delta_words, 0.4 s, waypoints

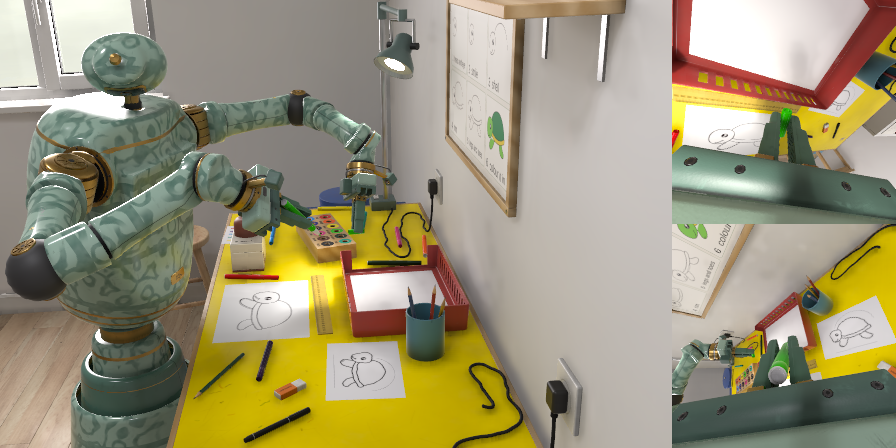R -77 436 1224, 71 54 46, 4 62 -78, 12. L 24 599 1595, -10 87 -49, 29 -45 -85, 11. Base. Camera 769, -2 35 94, 100 4 0

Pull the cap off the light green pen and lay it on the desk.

R right 0 close 11 L right 21 down 50 away 142 tipaway 14 cw 24 tipright 8 close 11 B500500500
